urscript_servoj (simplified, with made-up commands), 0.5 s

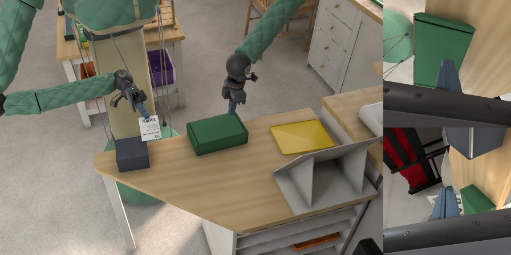R joints 24 42 -94 129 -53 -83 8, 445 -51 140, 95 13 -28, -29 6 -96, 0. L joints 79 57 -113 119 70 -61 -31, 587 253 149, -1 -9 -100, 99 -14 0, 0. Torso joints 818. Camera 1492 -291 1068, -67 28 -69, 42 91 -5
right: servoj([0.4181, 0.7283, -1.6356, 2.2511, -0.9242, -1.4488, 0.1343])
right: rq_move(255)
left: servoj([1.3736, 0.9901, -1.9701, 2.0760, 1.2192, -1.0636, -0.5348])
left: rq_move(255)
set_torso([0.818])

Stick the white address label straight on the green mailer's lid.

right: servoj([0.4805, 0.4823, -1.5854, 2.1384, -0.7472, -1.4534, 0.0154])
left: servoj([1.3753, 0.9909, -1.9697, 2.0797, 1.2183, -1.0657, -0.5320])
set_torso([0.817])
